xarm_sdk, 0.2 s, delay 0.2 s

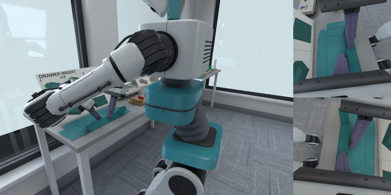R 425 -17 28, 7 34 -94, 99 -13 2, 0. L 472 27 18, -5 -55 -83, -99 13 -2, 0. Base. Camera -146 607 415, 44 -84 -32, -88 -47 0
right.set_servo_cartesian([425.3, -16.8, 28.4, 178.5, -20.4, 83.0])
right.set_gripper_position(0)
left.set_servo_cartesian([472.4, 26.8, 18.1, -178.6, -33.7, -98.1])
left.set_gripper_position(0)
base.move(0.0, 0.0, 0.0)

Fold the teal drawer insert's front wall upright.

right.set_servo_cartesian([420.8, -17.5, 20.0, 179.8, -19.8, 82.7])
right.set_gripper_position(1)
left.set_servo_cartesian([468.0, 28.5, 5.3, -179.9, -32.9, -97.6])
